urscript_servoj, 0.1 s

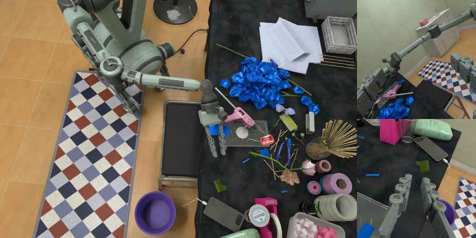R joints 90 9 -86 52 -147 72 76, 880 -116 795, 78 -33 -53, -41 -91 -3, 20. L joints 11 69 29 106 -30 78 -63, 423 294 1005, 22 -97 -7, -93 -19 -32, 116. Torso joints 144. Camera 940 -424 1703, -26 28 -93, 63 77 5
servoj([1.5725, 0.1626, -1.4953, 0.9150, -2.5700, 1.2536, 1.3201]) # right
rq_move(211) # right
servoj([0.1893, 1.2122, 0.5060, 1.8509, -0.5214, 1.3641, -1.1017]) # left
rq_move(0) # left
set_torso([0.144])

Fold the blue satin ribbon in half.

servoj([1.6039, 0.0721, -1.5465, 0.8745, -2.5057, 1.4212, 1.4368]) # right
servoj([0.1874, 1.2102, 0.5067, 1.8516, -0.5232, 1.3644, -1.1024]) # left
